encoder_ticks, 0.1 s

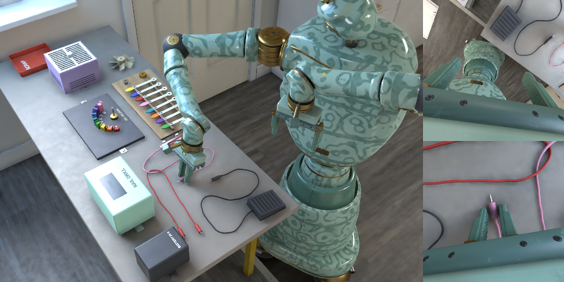R joints 94 69 -108 118 84 -79 99, 457 -349 17, 23 -9 -97, -33 -94 1, 21. L joints 140 6 -102 107 152 -88 118, 347 -37 266, 0 0 -100, 0 -100 0, 110. Torso joints 269. Base. Camera 1240 245 1188, -59 -37 -72, -52 85 0
3116,2835,825,3393,3001,1144,3173,21,3636,2115,888,3271,3777,1051,3387,110,269,0,0,2048

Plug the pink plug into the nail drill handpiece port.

3117,2835,825,3394,3002,1142,3175,0,3635,2115,887,3271,3777,1051,3387,110,269,0,0,2048
